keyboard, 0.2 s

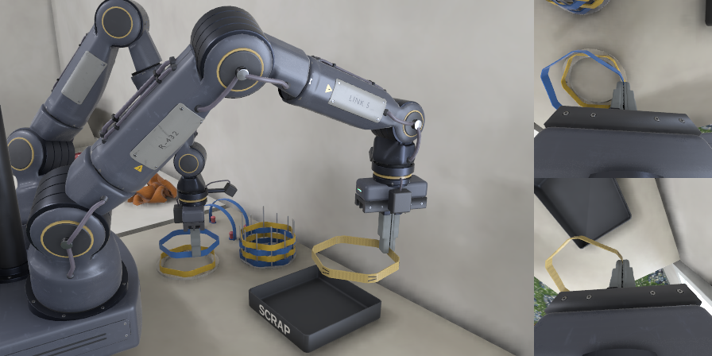R 208 375 773, 0 100 0, 98 0 19, 0. L -173 506 1027, 0 100 0, 13 0 -99, 0. Base. Camera 576, 0 31 95, 100 1 0

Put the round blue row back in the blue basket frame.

R> x1 L> d27 r34 w6 x1
